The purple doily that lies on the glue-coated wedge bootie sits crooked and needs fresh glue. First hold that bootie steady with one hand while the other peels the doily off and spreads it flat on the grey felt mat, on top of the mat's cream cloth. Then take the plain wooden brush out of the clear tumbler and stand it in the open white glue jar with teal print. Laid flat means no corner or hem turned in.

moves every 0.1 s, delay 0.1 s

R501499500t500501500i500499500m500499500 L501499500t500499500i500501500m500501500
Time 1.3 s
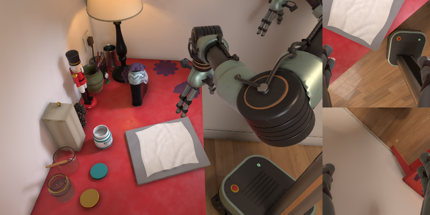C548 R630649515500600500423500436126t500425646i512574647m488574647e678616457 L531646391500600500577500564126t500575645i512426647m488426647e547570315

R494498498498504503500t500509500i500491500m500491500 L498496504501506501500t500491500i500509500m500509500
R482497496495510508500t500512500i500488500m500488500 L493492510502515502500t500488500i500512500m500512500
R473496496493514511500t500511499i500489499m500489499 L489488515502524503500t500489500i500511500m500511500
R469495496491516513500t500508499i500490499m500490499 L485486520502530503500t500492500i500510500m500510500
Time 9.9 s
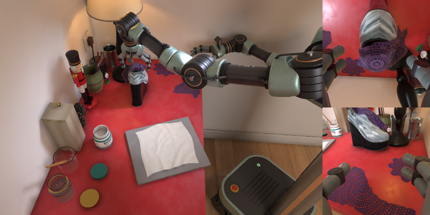C548 R546689509406519473472500596080t500451645i512548647m488548647e657670467 L472673469502598522400500509095t500557645i512444647m488444647e534629409

L502523505
L502512503501500501500
hold
hold
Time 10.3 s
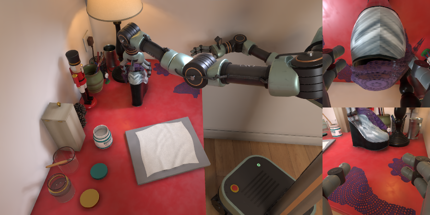C548 R546690509406519473472500596080t500451645i512548647m488548647e657670467 L472682471502597523400500509095t500557645i512444647m488444647e535630410

L502499498t500494500i500503500m500503500
Lt500486500i500511500m500511500
Li500511500m500511500
Lt500493500i500511500m500511500
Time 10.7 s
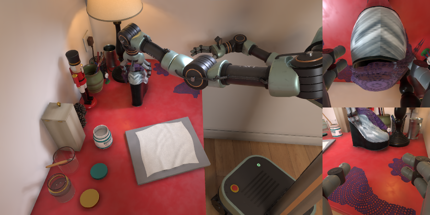C548 R546690509406519473472500596080t500451645i512548647m488548647e657670467 L472682471502597523400500509080t500548646i512450647m488450647e535630409

Lt500497500i500511500m500511500
Lt500497500i500512500m500512500
Lt500495500i500510500m500510500
Lt500492500i500499500m500499500
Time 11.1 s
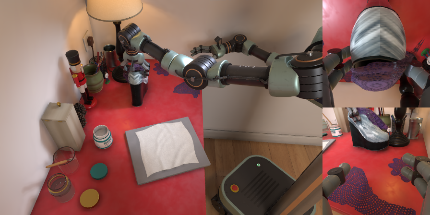C548 R547689509406519473472500596080t500451645i512548647m488548647e657670467 L472682471502597523400500509067t500545646i512460647m488461647e535630409

Lt500496499i500503499m500503499
Lt500486498i500511498m500511498
Lt500476495i500520496m500520496
Lt500468493i500526495m500525495
Li500526495m500525495
Lm500525495
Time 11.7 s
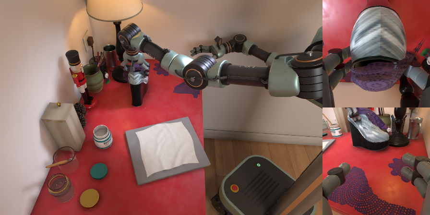C548 R546689509406519473472500596080t500451645i512548647m488548647e657670467 L472682471502597523400500509064t500543645i512461647m488462647e535630409

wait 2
L502487499
L504476500500498500500
L510473501501491500500t500468492m500525494
L519477502501483500500
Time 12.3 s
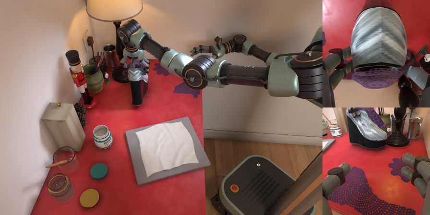C548 R546690509406519473472500596080t500451645i512548647m488548647e657670467 L473675471500597523400500503064t500543645i512461647m488463647e535632409

L523485503501479500500
L523490505501478500500
L523494506501478500500
L522495506501478500500
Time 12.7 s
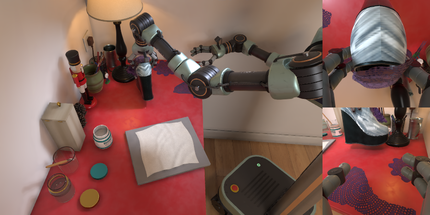C548 R546690509406519473472500596080t500451645i512548647m488548647e657670467 L482671473493597523404499471064t500543645i512461647m488463647e541642408

L522497506501477500500
L521497506501477500500
L521497507501478500500
L521498509500478500500
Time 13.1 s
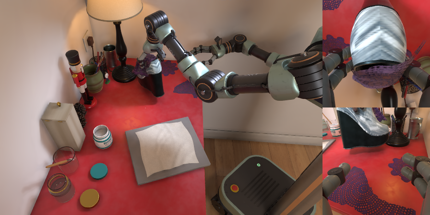C548 R546690509406519473472500596080t500451645i512548647m488548647e657670467 L490671476485597521419500441064t500543645i512461647m488463647e548648411

L520498510500478500500
L519497510501477501500
L518497510501477501500
L518497510500478501500
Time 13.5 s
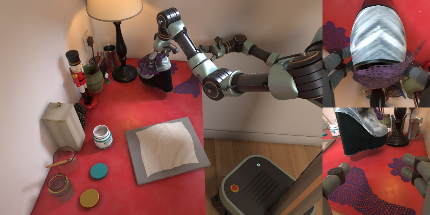C548 R546690509406519473472500596080t500451645i512548647m488548647e657670467 L498671481478596515443500418064t500543645i512461647m488463647e556650417

L518497511500477501500
L517497512501477501500
L516497513501478501500
L516498514501478501500
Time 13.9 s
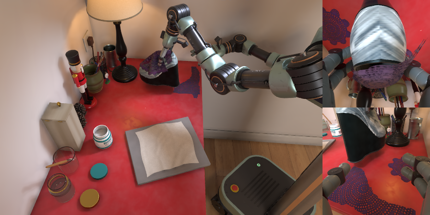C548 R547690509406519473472500596080t500451645i512548647m488548647e657670467 L504671486474596507473500404063t500543645i512461647m488463647e564648424

L515498514500478501500i500526494
L514499514500477501500
L514501515501477501500
L514503515501478501500
